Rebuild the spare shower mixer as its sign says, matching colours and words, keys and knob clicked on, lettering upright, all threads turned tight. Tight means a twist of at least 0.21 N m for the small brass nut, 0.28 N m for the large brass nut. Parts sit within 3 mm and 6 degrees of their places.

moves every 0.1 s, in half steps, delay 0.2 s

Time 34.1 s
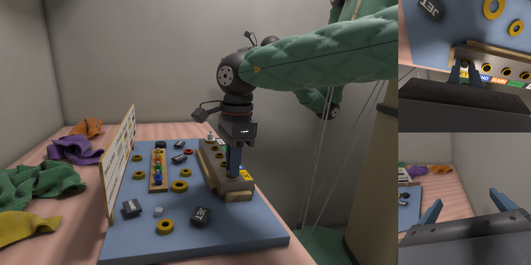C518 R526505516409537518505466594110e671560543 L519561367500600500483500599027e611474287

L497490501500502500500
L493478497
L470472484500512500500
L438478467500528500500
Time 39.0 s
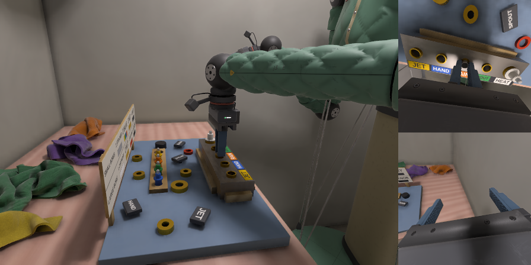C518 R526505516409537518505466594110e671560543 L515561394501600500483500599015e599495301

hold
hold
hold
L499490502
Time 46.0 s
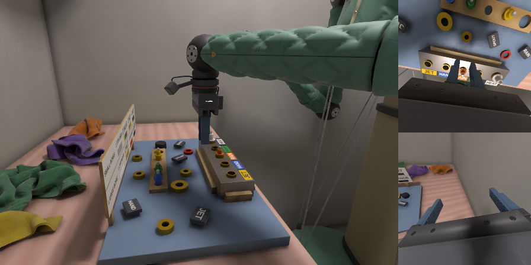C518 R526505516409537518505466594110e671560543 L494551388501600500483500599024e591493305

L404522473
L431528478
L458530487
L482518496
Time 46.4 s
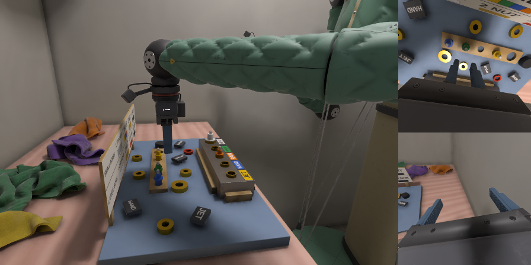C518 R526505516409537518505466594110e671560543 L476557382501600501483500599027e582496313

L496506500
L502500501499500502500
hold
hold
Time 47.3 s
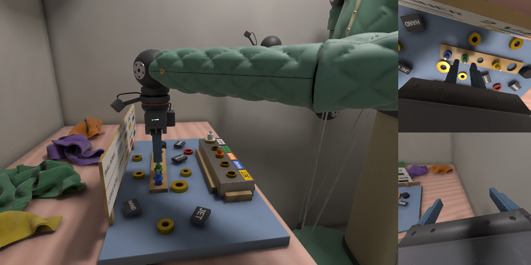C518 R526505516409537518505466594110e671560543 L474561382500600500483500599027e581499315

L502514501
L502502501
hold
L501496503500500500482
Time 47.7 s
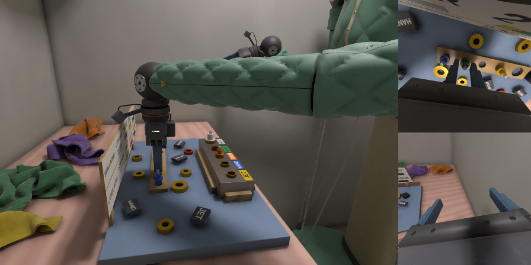C518 R526505516409537518505466594110e671560543 L474566382500600500483500599027e581499315

hold
hold
L504496502
hold
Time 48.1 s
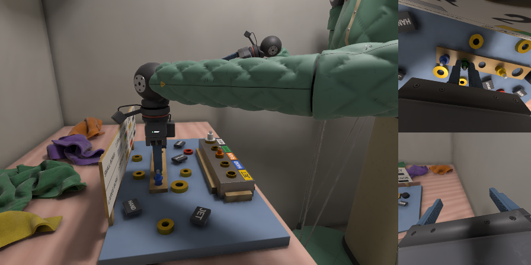C518 R526505516409537518505466594110e671560543 L474566382500600500483500599012e581499316

hold
L502488501
L502476501
L512464508
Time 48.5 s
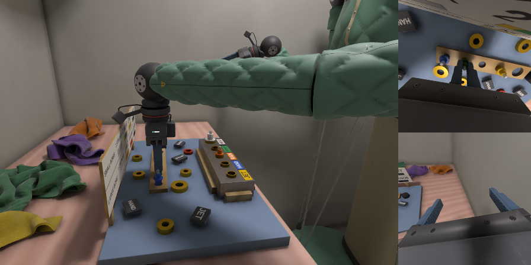C518 R526505516409537518505466594110e671560543 L474566382500600500483500599012e581499315

L528454520
L550450535
L575450548
L590456558
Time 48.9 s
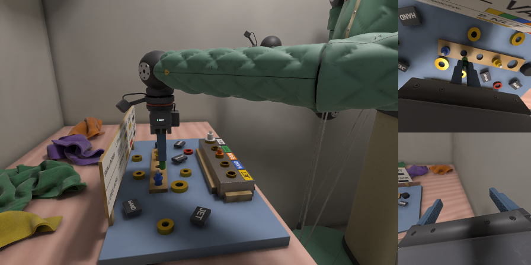C518 R526505516409537518505466594110e671560543 L482556387500600500483500599012e583497313

L593464561
L592472563
L595482562
L579494553
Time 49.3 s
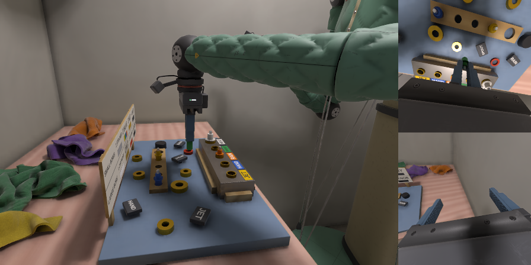C518 R526505516409537518505466594110e671560543 L501549400500600500483500599012e588497309

L561510540
L536514526
L516510512
hold
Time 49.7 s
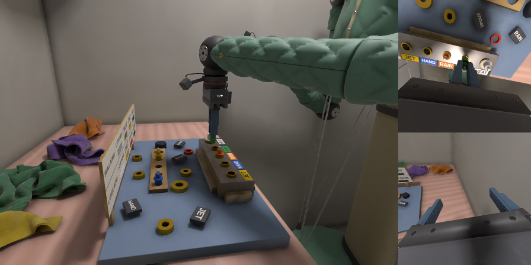C518 R526505516409537518505466594110e671560543 L512551407500600500483500599012e591500310

hold
hold
L504506502
L505516503
L505526503
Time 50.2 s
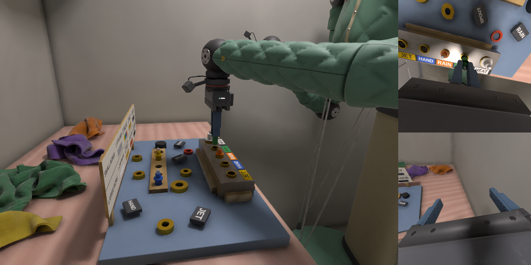C518 R526505516409537518505466594110e671560543 L512552407500600500483500599012e592500310

L504530502
L504534502
L504536502e499510506
L504528502
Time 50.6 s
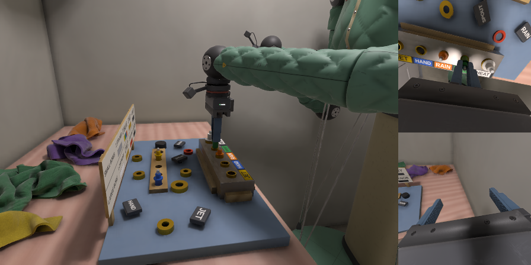C518 R526505516409537518505466594110e671559543 L512558407500600500483500599012e593502310

hold
hold
hold
L504502502
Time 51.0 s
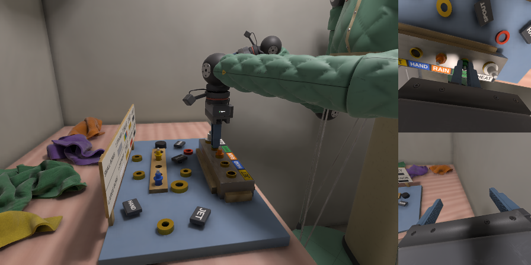C518 R526505516409537518505466594110e671560543 L512560407500600500483500599012e593502310

L504498502500500500512
L504496502
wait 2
L503494504
L503482504
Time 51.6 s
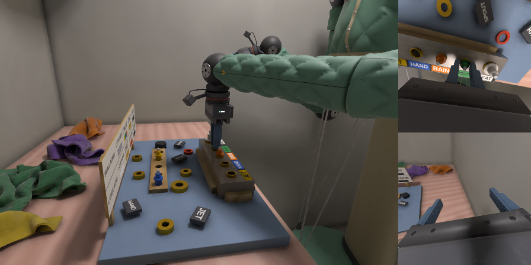C518 R526505516409537518505466594110e671560543 L513560407500600500483500599024e593502310

L501470503
L491460500
L476458500
L444466498
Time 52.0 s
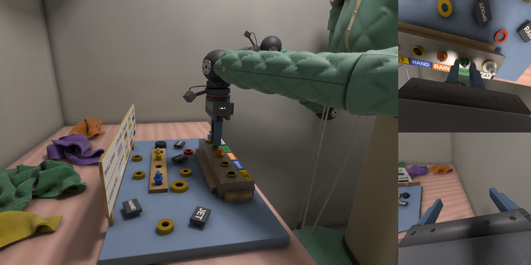C518 R526505516409537518505466594110e671560543 L512556408500600500483500599024e592501310

L411480496
L392492496
L390502495499500502503
L393514496499500502500
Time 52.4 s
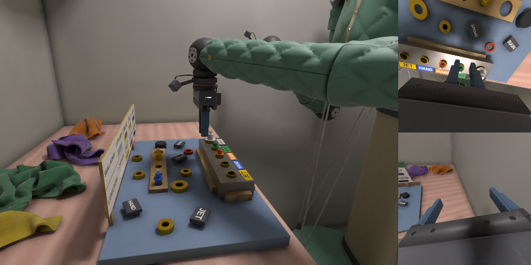C518 R526505516409537518505466594110e671560543 L494551406501600500483500599024e582501316

L398522496
L424528497
L454530498e472504531
L480520500
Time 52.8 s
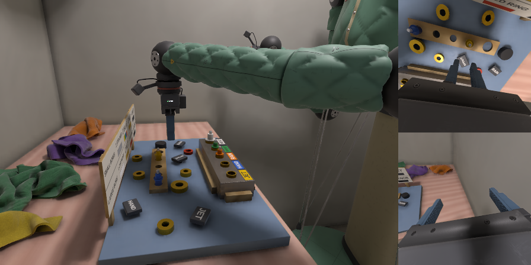C518 R526505516409537518505466594110e671560543 L474555405501600500483500599027e572503326

L496508500
hold
hold
hold
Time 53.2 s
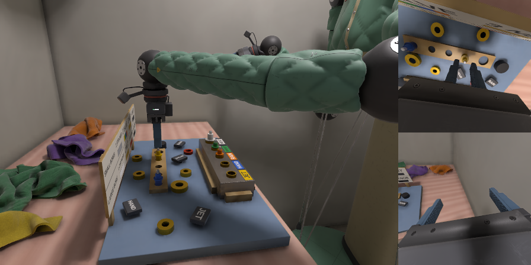C518 R526505516409537518505466594110e671560543 L470559405500600500483500599027e570503328

L502510501
L502524501
L502530501
L501528503500500500482
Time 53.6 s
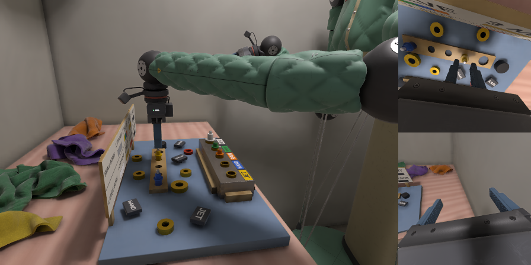C518 R526505516409537518505466594110e671560543 L470561405500600500483500599027e571504329

L503516504
hold
hold
hold
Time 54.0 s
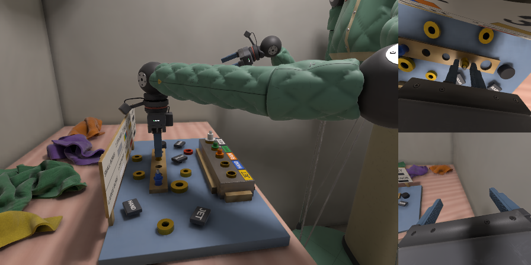C518 R526505516409537518505466594110e671560543 L470566405500600500483500599012e571506329

hold
L502496501500500500497
L502482501500500500497
L505466498500500500505
L522450486
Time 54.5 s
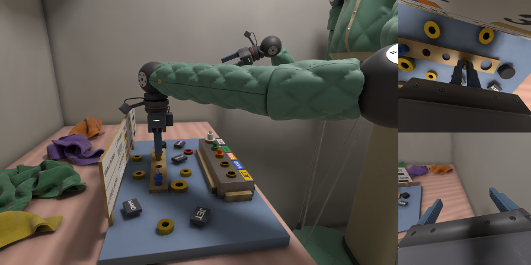C518 R526505516409537518505466594110e671560543 L470565405500600500483500599012e571505329

L545442470
L568444450
L584454438
L592464431
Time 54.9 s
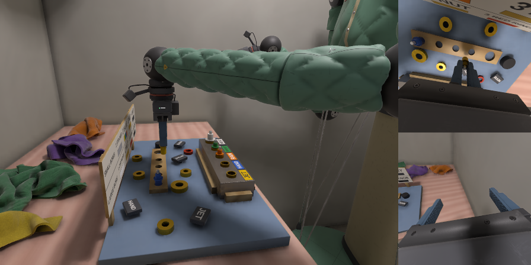C518 R526505516409537518505466594110e671560543 L478555399500600500483500599012e577501319

L595472430e571448419
L595478430e573438419
L594484431
L593494433
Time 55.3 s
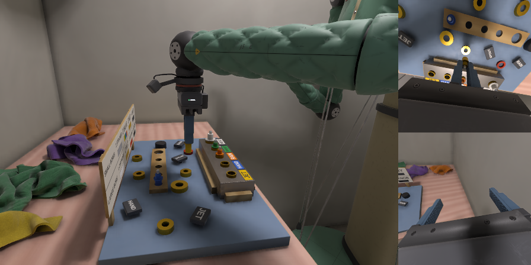C518 R526505516409537518505466594110e671560543 L501548382500600500483500599012e594489301

L589500433
L570510449
L547516465
L525514485
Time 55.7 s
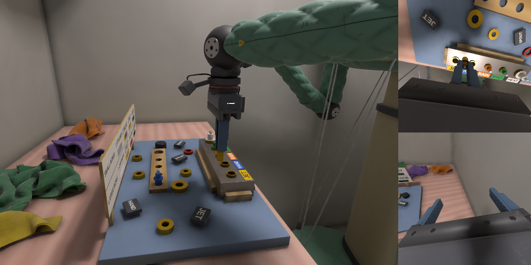C518 R526505516409537518505466594110e671559543 L517550369500600500483500599012e609473287

L509506495
L502500501
hold
hold
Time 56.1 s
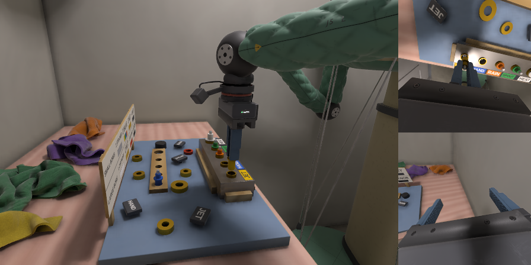C518 R526505516409537518505466594110e671559543 L519552367500600500483500599012e611471285

L504504500
L504516500
L502526501
L502532501
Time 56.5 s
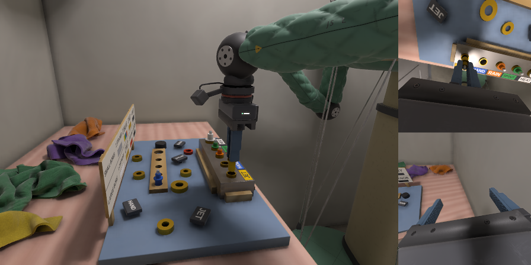C518 R526505516409537518505466594110e671559543 L519554367500600500483500599012e611471286

L502534501
L504536502
L504526502
hold
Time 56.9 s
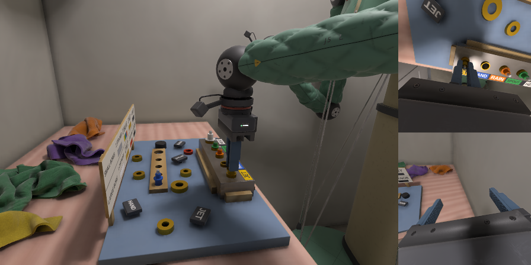C518 R526505516409537518505466594110e671559543 L519560367500600500483500599012e611475287

L502510501
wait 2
L502502501
L502498501500500500512
L502496501
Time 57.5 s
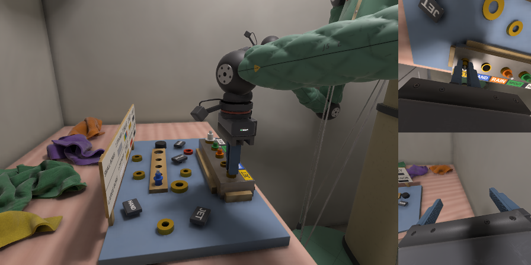C518 R526505516409537518505466594110e671560543 L519560367500600500483500599012e611475287

hold
hold
L504492502
L504480502
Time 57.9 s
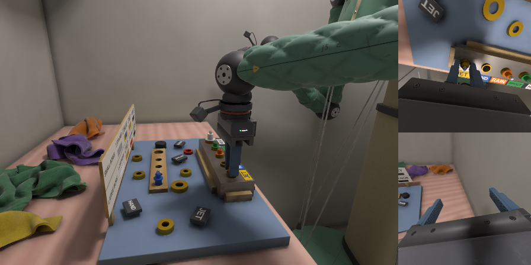C518 R526505516409537518505466594110e671560543 L519560367500600500483500599024e611475287

L501468503
L490460502
L474458503
L442468506
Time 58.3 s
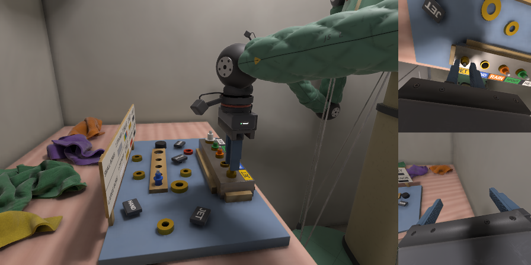C518 R526505516409537518505466594110e671559543 L518555367500600500483500599024e611473286

L412480509
L395494512
L387502511499500502503
L388514512
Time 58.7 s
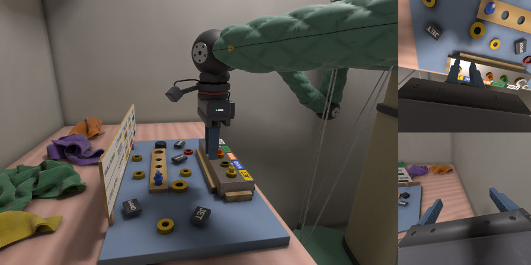C518 R526505516409537518505466594110e671560543 L501551368501600500483500599024e601482294

L398522510
L426528507
L453530507e461524537
L479522503
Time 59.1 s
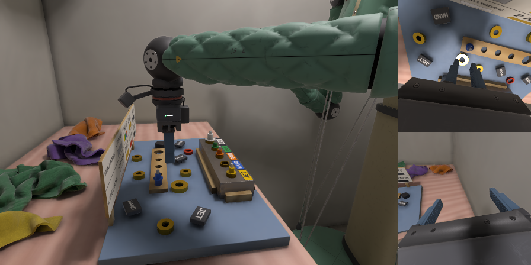C518 R526505516409537518505466594110e671559543 L478557370500600500483500599027e588492306

hold
hold
L504498502500500500500
hold
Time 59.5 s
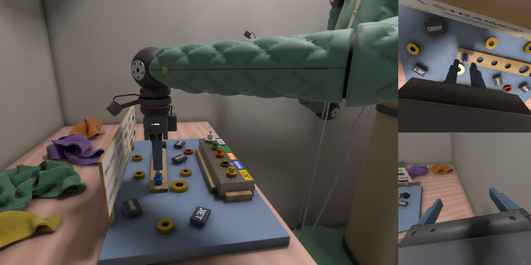C518 R526505516409537518505466594110e671560543 L476559371500600500483500599027e586493308

L502498501
hold
hold
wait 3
L502510501
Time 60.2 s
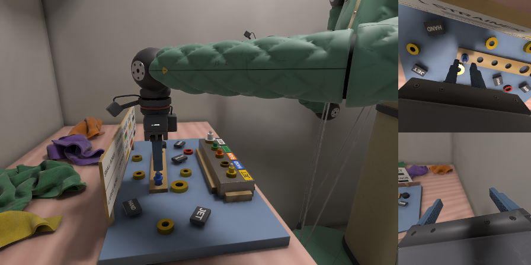C518 R526505516409537518505466594110e671560543 L476559371500600500483500599027e586493308

L502524501
L502532501
L501528503500500500482
L501514503
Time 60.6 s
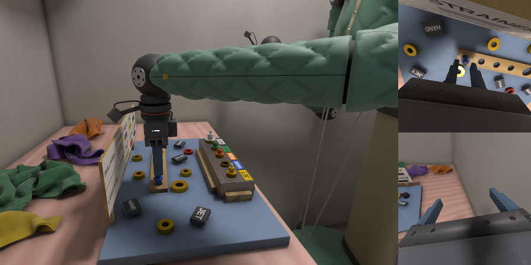C518 R526505516409537518505466594110e671560543 L476565370500600500483500599027e586495309

hold
hold
L502494501
L502480501
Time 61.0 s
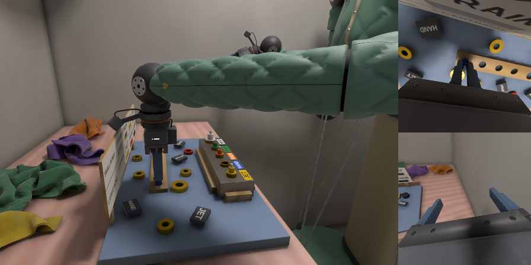C518 R526505516409537518505466594110e671560543 L476566371500600500483500599012e586496309

L507464503
L535448510
L567442518
L595444523
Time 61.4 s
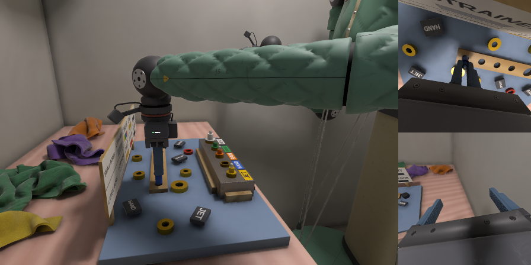C518 R526505516409537518505466594110e671560543 L481559372500600500483500599012e587493307

L616450530
L622462531
L620476532
L596496527
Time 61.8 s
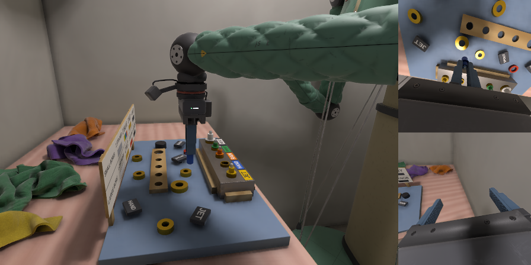C518 R526505516409537518505466594110e671560543 L505549377499600500483500599012e599486296

L568512519
L537514511
L514506504
hold
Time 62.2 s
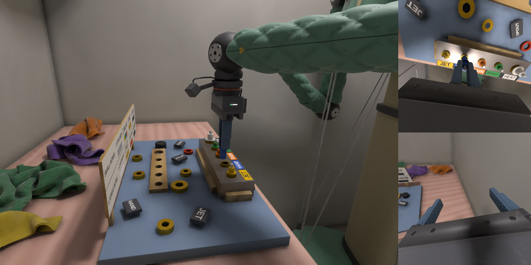C518 R526505516409537518505466594110e671560543 L517551381500600500483500599012e605483292

L502498501
hold
hold
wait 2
L501496503
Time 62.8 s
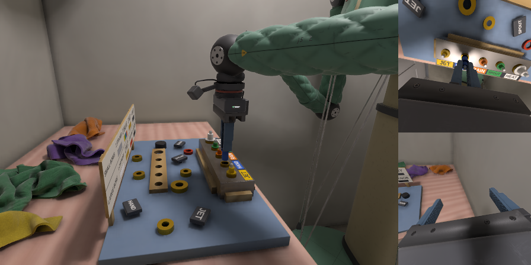C518 R526505516409537518505466594110e671560543 L517552381500600500483500599012e606483292

hold
L503498504
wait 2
L504504502
L504514502
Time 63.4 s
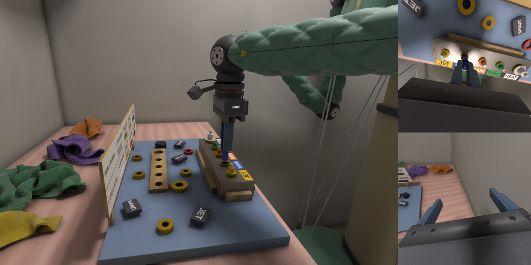C518 R526505516409537518505466594110e671560543 L517552381500600500483500599012e605483292

L504526502e497508505
L504532502
L504534502
L504538502
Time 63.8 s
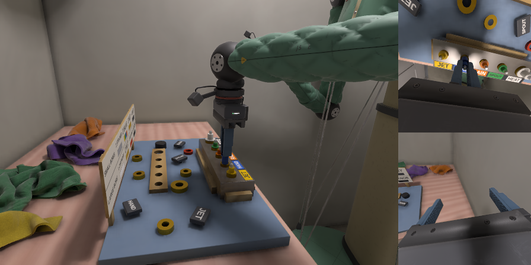C518 R526505516409537518505466594110e671560543 L517556381500600500483500599012e605484293

L504528502
hold
hold
hold
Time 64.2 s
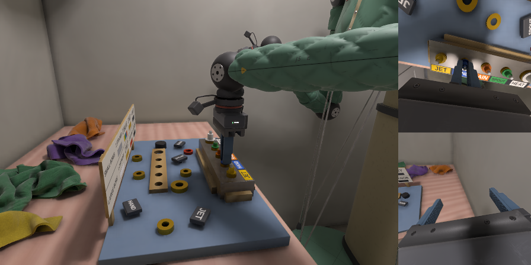C518 R526505516409537518505466594110e671560543 L517560381500600500483500599012e606486294

L504502502
L504498502500500500512
L504496502
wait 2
L502492501
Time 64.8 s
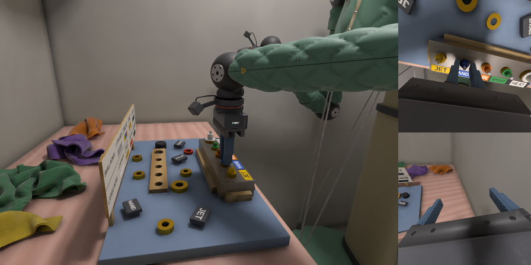C518 R526505516409537518505466594110e671560543 L517560381500600500483500599024e606485294

L502478501
L499462502500498500500
L486460507500486500500
L468466512500470500500
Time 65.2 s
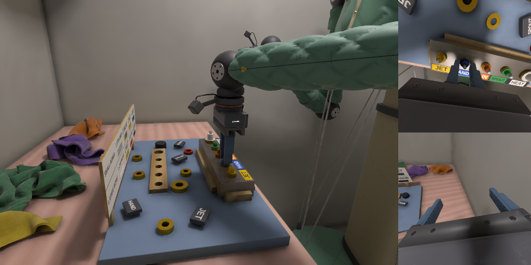C518 R526505516409537518505466594110e671560543 L517558381500600500483500599024e606484293

L443492518500440500500
L421516523499414502520
L418536524500404500500
L425548522500402500500
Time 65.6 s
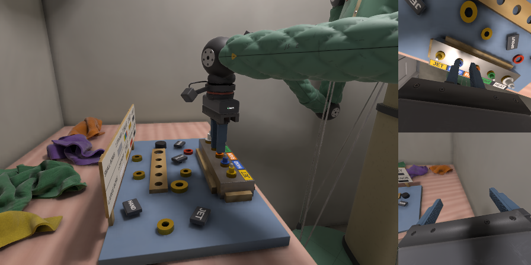C518 R526505516409537518505466594110e671560543 L505555384500600500444500583028e600493301

L446550517497422501500
L468544512497448501500
L487526505499472502500
hold
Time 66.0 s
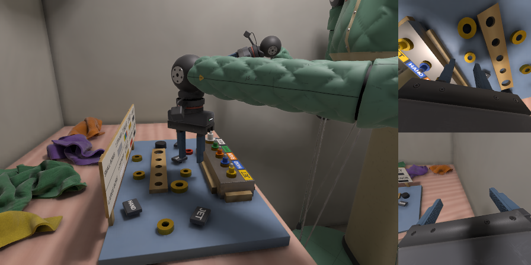C518 R526505516409537518505466594110e671560543 L492565387501600500408501539044e595508314

L502498501
hold
hold
hold
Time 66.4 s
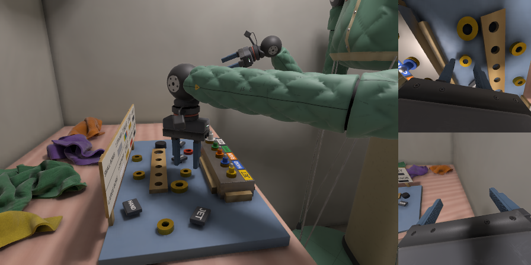C518 R526505516409537518505466594110e671560543 L492567387500600500406500535044e595509315

L501508503
L501520503
L502526501
L500522500500500500479
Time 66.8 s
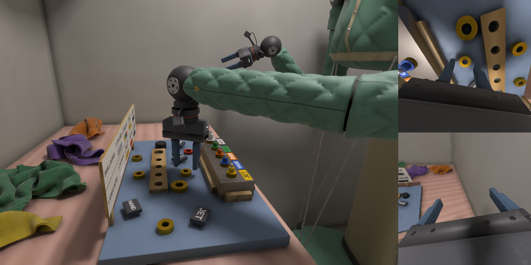C518 R526505516409537518505466594110e671560543 L492570388500600500406500535044e595510316

L501512503e494502504
hold
hold
L502496501
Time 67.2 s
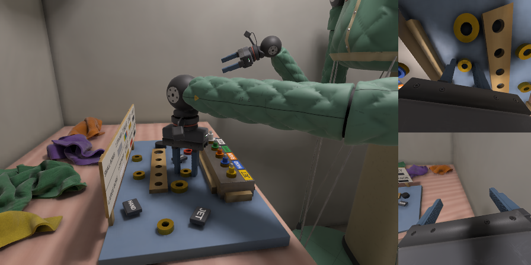C518 R526505516409537518505466594110e671560543 L491573388500600500406500535029e595510316

hold
L502494501499500502493
L504484502499498502500
L505470503500492500500
L513448506500470500500
L523432508500448500500
